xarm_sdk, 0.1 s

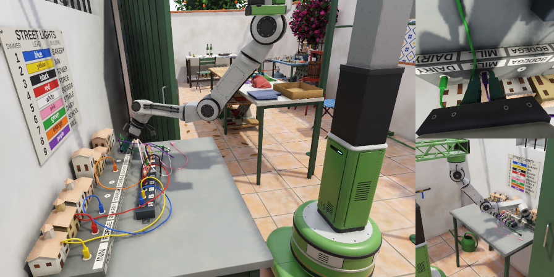R 937 -270 56, 58 10 -81, -16 99 0, 21. Base. Camera 681 929 562, -12 -92 -38, -99 14 -3
arm.set_servo_cartesian([937.0, -269.7, 55.5, 179.9, 35.8, -170.6])
arm.set_gripper_position(188)
base.move(0.0, 0.0, 0.0)

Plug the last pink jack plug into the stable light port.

arm.set_servo_cartesian([930.0, -271.1, 79.7, 180.2, 35.7, -170.5])
base.move(0.2, 0.2, 0.0)
